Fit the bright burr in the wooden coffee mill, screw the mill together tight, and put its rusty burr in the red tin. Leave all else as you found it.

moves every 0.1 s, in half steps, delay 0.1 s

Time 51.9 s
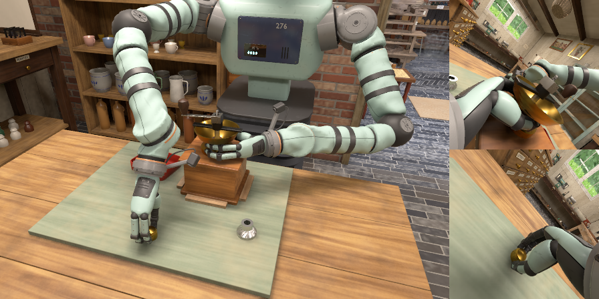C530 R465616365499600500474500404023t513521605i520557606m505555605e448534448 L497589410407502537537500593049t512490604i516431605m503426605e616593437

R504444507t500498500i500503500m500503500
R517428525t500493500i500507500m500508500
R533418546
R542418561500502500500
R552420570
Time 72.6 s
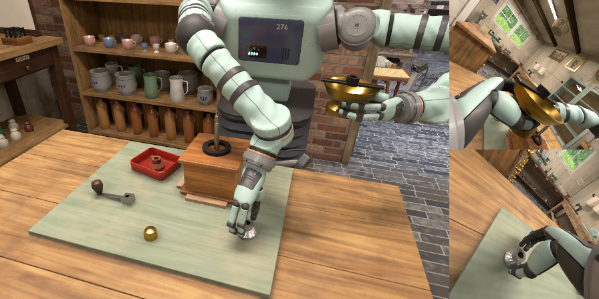C530 R513613368500600500440500420040t513513605i520566605m506566605e485535440 L561558396407496537537500593048t513489604i517432605m503426605e662535447

Rt500506500i500494500m500494500
R496494502t500511500i500488500m500489500
Rt500512500i500488500m500488500
Rt500503499i500498499m500498499
Rt500506498i499498499m500498499
Rt501510497i499496498m500497498
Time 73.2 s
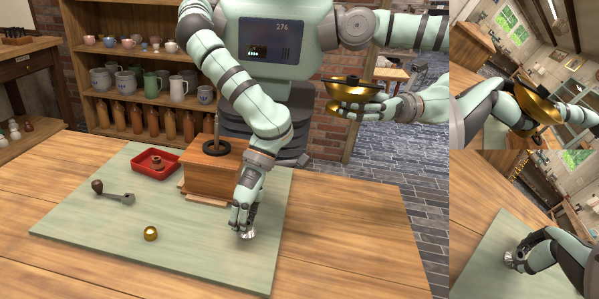C530 R513613368500600500440500420021t513523604i520556605m506556605e485535440 L561558396407496537537500593048t513489604i517432605m503426605e662535447

R500488504t501512497i499494499m499495499
R500472504i499493498
R497454504t501510497m500496498
R498438505t501511497i499492498m500495498
R495426516500504500500
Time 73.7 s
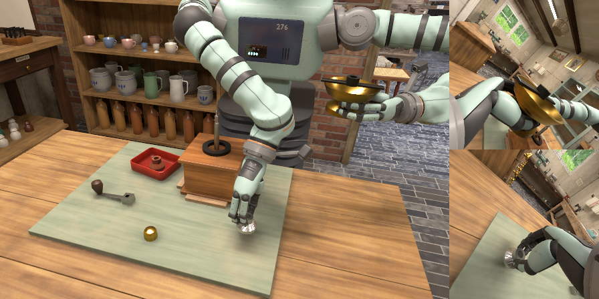C530 R513604368500600500440500420017t513525604i520555605m505553604e483528440 L561558396407496537537500593048t513489604i517432605m503426605e662535447

R490414532500512500500m500496499
R481410550500518500500e467426515
R476414564500522500500
R474418572502524499500
R473418574502524499500
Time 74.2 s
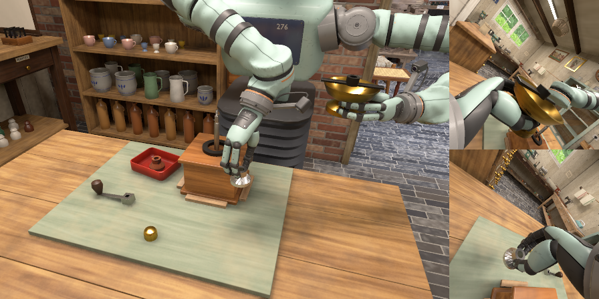C530 R508582381500600499428500431017t513525604i520555605m505553604e474507445 L561558396407496537537500593048t513489604i517432605m503426605e662535447

R473418574502524499500
R473420574503526501500
R473420574503526501500
R473420574503526501500
R475432571503526501500
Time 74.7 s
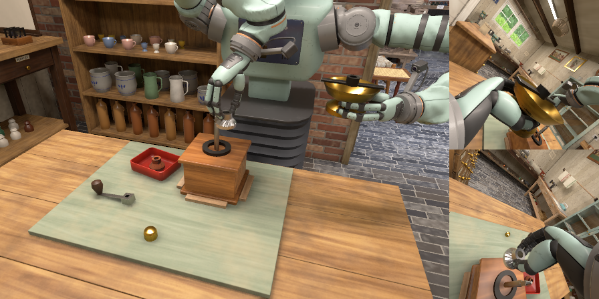C530 R501561401501600499414500449017t513525604i520555605m505553604e467488457 L561558396407496537537500593048t513489604i517432605m503426605e662535447

R477454565501524502500
R482486549500518500500
R490520525
R496528506
R498514501503500501500
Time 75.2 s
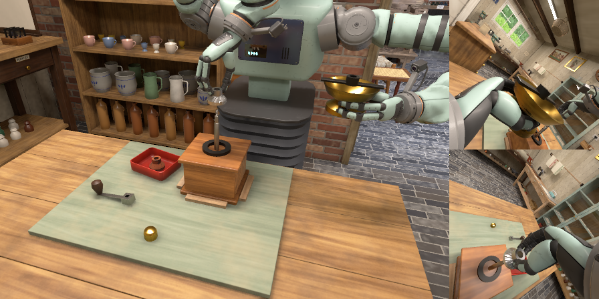C530 R498559411500600499408500461017t513525604i520555605m505553604e464485460 L561558396407496537537500593048t513489604i517432605m503426605e662535447

hold
hold
hold
hold
R500502504
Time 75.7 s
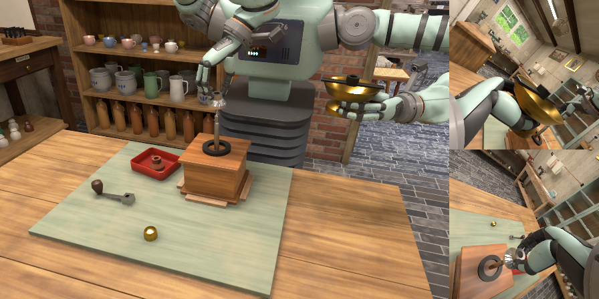C530 R498560411500600500408500460017t513525604i520555605m505553604e464485460 L561558396407496537537500593048t513489604i517432605m503426605e662535447

R500508504
R500512504
R500516504
R497522504
R497524504
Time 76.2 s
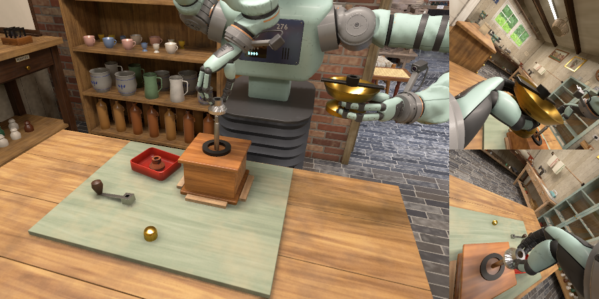C530 R498565411500600500408500460017t513525604i520555605m505553604e464487458 L561558396407496537537500593048t513489604i517432605m503426605e662535447

R499514503
R499504503
hold
hold
R497514504
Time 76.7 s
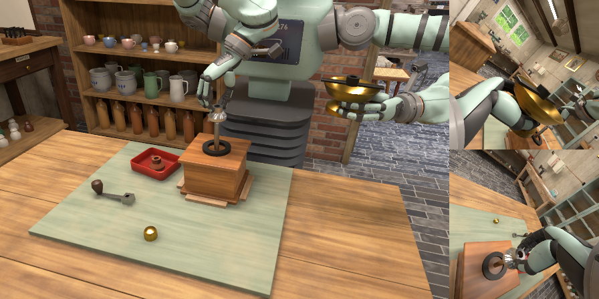C530 R498567411500600500408500460017t513525604i520555605m505553604e465489457 L561558396407496537537500593048t513489604i517432605m503426605e662535447

R497536504497500499500
R499554503492500497500
R498562505486500494500e486548476
R496558506480500492500e483546480
R498546505479500490500
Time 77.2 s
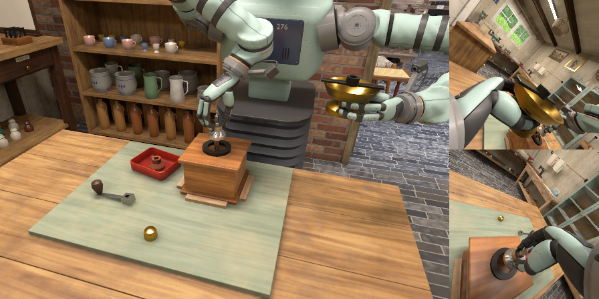C530 R498582411503599491408499461017t512525604i520555605m505553604e462498452 L561558396407496537537500593048t513489604i517432605m503426605e662535447

R500530504486500494500
R498520505494500496500
R499508503
hold
hold
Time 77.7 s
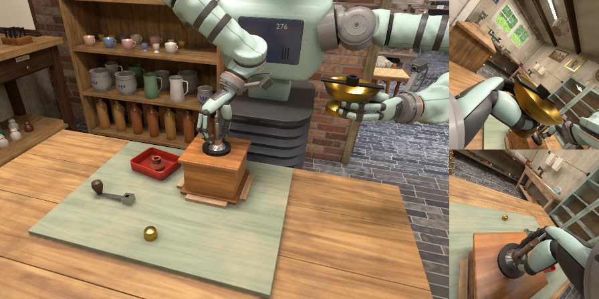C530 R498587411507598484408500461017t512525604i520555605m505553604e461502450 L561558396407496537537500593048t513489604i517432605m503426605e662535447

hold
R500498500500498500500t501508498i499494499m500497499
R500498500498496501500t500503500i500498500m500499500
Rt500499500i500501500m500501500
R501494502501498502500t500499500m500501500
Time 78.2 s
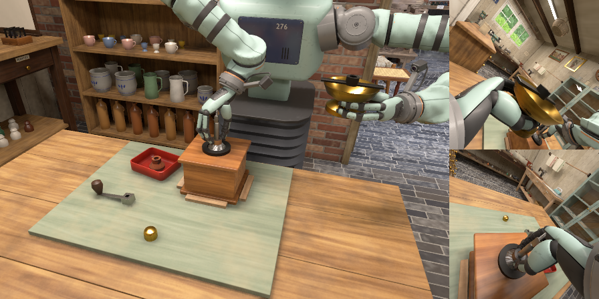C530 R498587411507598483409500459019t512524604i520556606m505554605e461502450 L561558396407496537537500593048t513489604i517432605m503426605e662535447

R499470503t501498500i500502500m500502500
R499442503t501498500i500503500m500502500
R499422503t501495500i500506500m500506500
R497412504t500492500i500508500m500509500 L496494506
R489416501500496500500t500492500 L481494507
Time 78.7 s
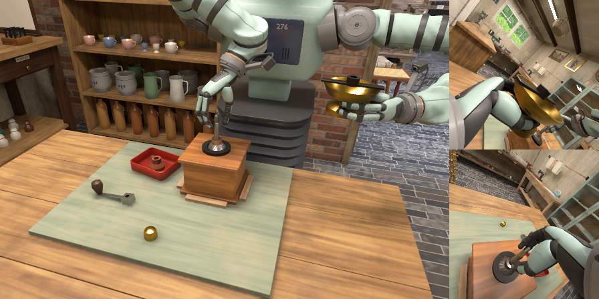C530 R498572411507598484409499458031t512518604i520562606m505561605e459492456 L561558396407496537537500593048t513489604i517432605m503426605e662535447

R478434496501490502500 L463494510
R449490483504478503500 L445496515
R426546473504466503500m500501501 L429494518499500498500
R415570469502462504500 L415494519
R414574472502462504500 L408494522
